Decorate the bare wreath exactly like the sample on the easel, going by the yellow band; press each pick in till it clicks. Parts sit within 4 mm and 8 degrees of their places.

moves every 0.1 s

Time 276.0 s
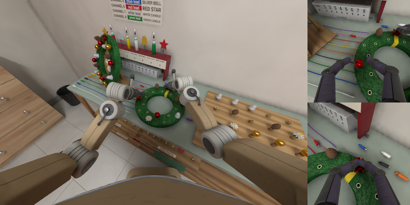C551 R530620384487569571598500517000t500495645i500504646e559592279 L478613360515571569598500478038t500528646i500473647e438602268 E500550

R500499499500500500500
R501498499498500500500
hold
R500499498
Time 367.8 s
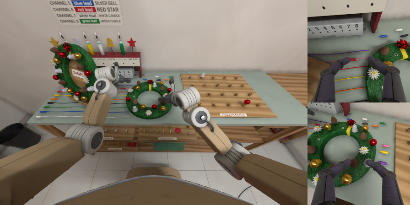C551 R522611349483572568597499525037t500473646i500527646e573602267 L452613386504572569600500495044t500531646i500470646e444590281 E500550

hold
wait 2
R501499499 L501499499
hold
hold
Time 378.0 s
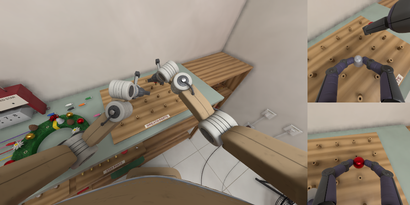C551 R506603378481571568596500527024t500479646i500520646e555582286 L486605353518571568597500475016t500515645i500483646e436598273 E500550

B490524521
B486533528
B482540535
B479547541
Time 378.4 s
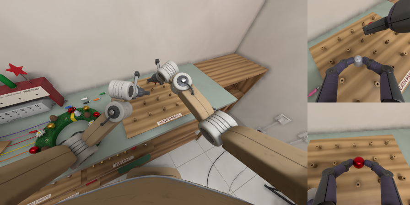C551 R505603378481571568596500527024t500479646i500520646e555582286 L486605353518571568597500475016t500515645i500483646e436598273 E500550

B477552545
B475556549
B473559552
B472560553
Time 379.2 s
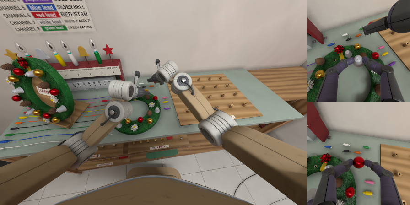C551 R506603378481571568596499527024t500479646i500520646e557582286 L486605353518571568597500475016t500515645i500483646e438598273 E500550

B479546540
L502498499 B482540535
B485533528
B490524521
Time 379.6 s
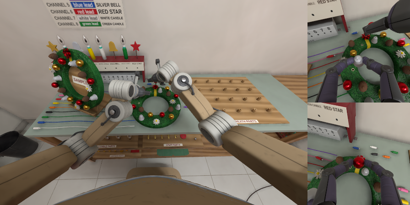C551 R506603378481571568596499527024t500479646i500520646e557582286 L487605353518571568597500475016t500515645i500483646e439598274 E500550

B494515513
R502499499500500501500 Lt500470483i500546468
hold
hold
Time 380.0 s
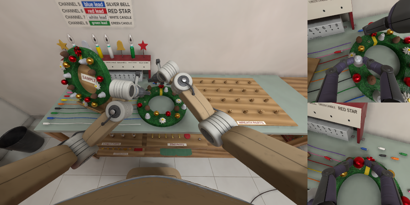C551 R506603378481571568596500527024t500479646i500520646e557583286 L487605353518571568597500475016t500515645i500483646e438598273 E500550

hold
hold
R500498499
hold
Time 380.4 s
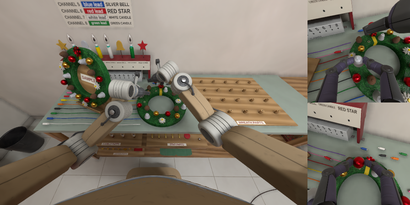C551 R506603378481570568596500527024t500479646i500520646e556583286 L486605353518571568597500475016t500515645i500483646e438598273 E500550

hold
hold
hold
R502507500 L502506500
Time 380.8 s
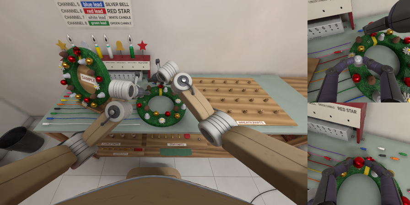C551 R506603378481570568596500527024t500479646i500520646e556583286 L486605353518571568597500475016t500515645i500483646e437598273 E500550

R504515501500501500500 L504515502500501500500
R504522500 L505521501
R502523499 L503522500
R501521499 L501521499
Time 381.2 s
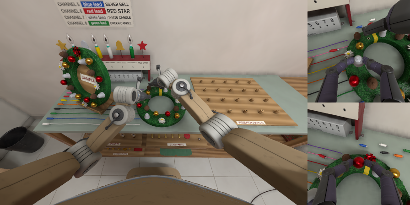C551 R507613379482571568597500526024t500479646i500520646e557585285 L487614354518571568597500474016t500515645i500483646e441601268 E500550

R501516499 L500517499
R500509499 L501509498
R500503498
R500499498
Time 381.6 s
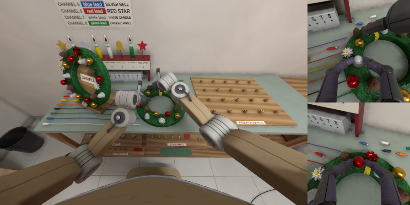C551 R507616379481571568597500526024t500479646i500520646e558586284 L488618354518571568596500474016t500515645i500483646e443603265 E500550

hold
hold
hold
R500498499
R499498499
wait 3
L500499499
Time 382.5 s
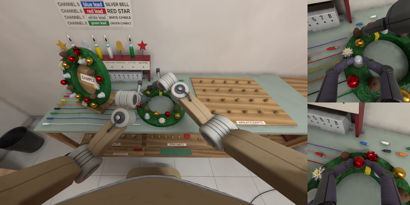C551 R507616379481571568597500526024t500479646i500520646e557585284 L488618354518571568597500474016t500515645i500483646e443603265 E500550

R500499499
R501501499 L500500499
R501501499 L500501499
R501502499 L500501499
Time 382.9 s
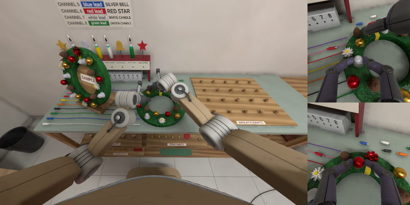C551 R507617379481570568597500526024t500479646i500520646e558586284 L488618354518571568597500474016t500515645i500483646e443603264 E500550

R500502499 L500501499
R500503499t500517493i500476490 L500502499
R500499499t500522490i500469486 L500498499
Rt500524489i500467484
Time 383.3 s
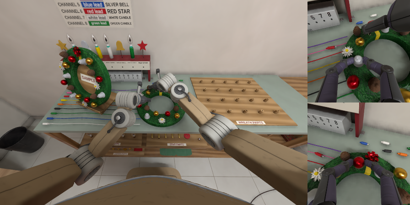C551 R507617379481570569597500526024t500480645i500520646e557585284 L487619354518571568597500474016t500515645i500483646e443603264 E500550

R501499499
hold
hold
hold
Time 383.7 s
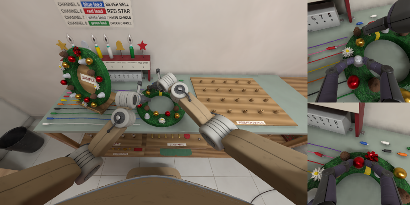C551 R507617379481571568597500526023t500480645i500520646e557586284 L487619354518571568597500474016t500515645i500483646e443603264 E500550

Rt500527487i500463480
R500498499t500530484i500459476 L501499499
R500497499t500532482i500455472 L501500499
R500497500t500530483i500457474 L500501499
R500497501t500525488i500464481 L500501498
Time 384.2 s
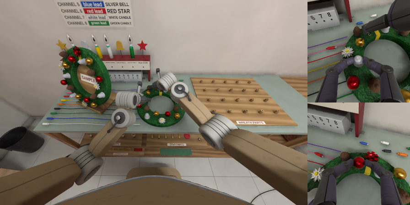C551 R507617379481571568597500526023t500481645i500520646e557585284 L487619354518571568597500474016t500515645i500483646e443603263 E500550

R500499501t500518493i500472488 L500500498
R500501500t500514495i500478492 L500500499
R500501499
R500503498t500517493i500475490
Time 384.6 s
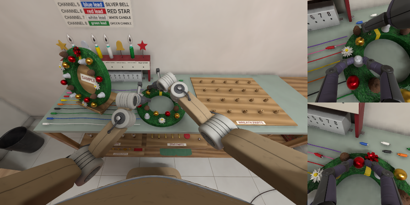C551 R507617380481570569597500526024t500480645i500520646e557585285 L487620354518571568596500474016t500515645i500483646e444604263 E500550

R500504498t500520491i500471486
R501498499t500523489i500466483
R501498499t500525488i500464481
Ri500465482
